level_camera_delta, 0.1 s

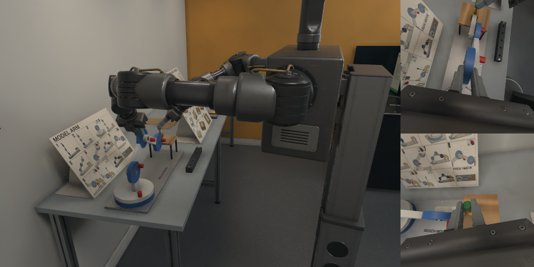R -215 488 1323, -73 68 0, 0 0 100, 16. L -268 437 1093, 12 82 56, 98 0 -21, 16. Base. Camera 679, -1 38 93, 100 2 0

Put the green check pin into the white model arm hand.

R501505500500500500484 L500498499500500500484 B500500500
